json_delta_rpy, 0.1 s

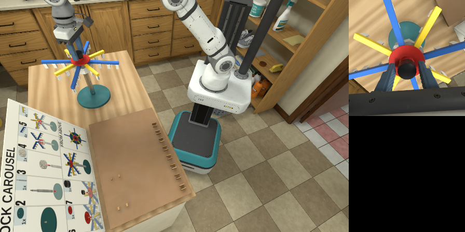R 371 -568 1133, 0 0 -100, 99 17 0, 42. Base. Camera 892 -51 1605, -60 -10 -80, -28 96 9

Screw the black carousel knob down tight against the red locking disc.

{"arm": {"position": {"x": 0.2, "y": 0.0, "z": 0.4}, "rotation": {"roll": 0.0, "pitch": 0.0, "yaw": 11.6}}}
